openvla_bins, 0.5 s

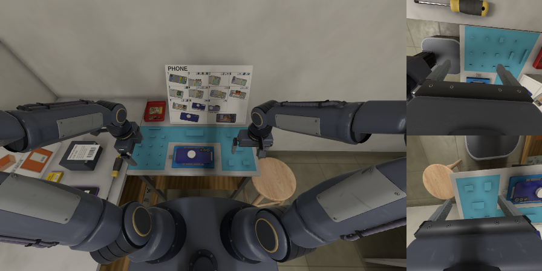R 184 64 631, 0 56 83, -100 -1 0, 110. L -271 60 633, 0 56 83, 1 -83 56, 110. Base. Head 0 56. Camera 1444, 0 -56 -83

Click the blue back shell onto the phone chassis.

132 128 127 128 128 128 255 128 128 128 128 128 128 255 128 128 128 128 128
